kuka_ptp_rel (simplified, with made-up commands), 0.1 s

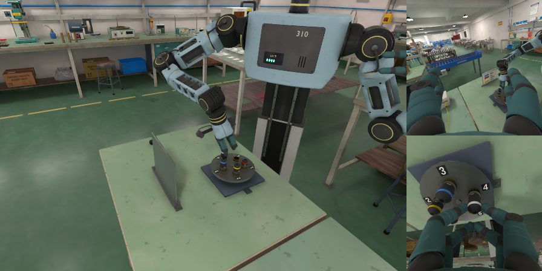R joints 39 55 -72 125 -108 78 21, 278 -120 101, -24 24 -94, -73 -69 1, 18, tips 18 -17 131, 19 18 131, -19 6 127, -19 -6 127. L joints -1 22 61 135 -57 99 -128, 310 290 476, 49 -87 -7, -87 -47 -16, 112, tips 19 66 131, 19 -66 131, -19 -66 131, -19 66 131. Torso joints 794. Base. Camera 975 134 596, -76 -40 -51, -47 88 2

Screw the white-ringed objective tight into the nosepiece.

R: PTP_REL {A1 -2.84, A2 1.93, A3 1.20, A4 2.36, A5 -4.68, A6 -3.48, A7 12.56}
R: GRIP(3.3)
L: PTP_REL {A1 0.01, A2 0.02, A3 -0.05, A4 -0.02, A5 -0.04, A6 -0.02, A7 -0.01}
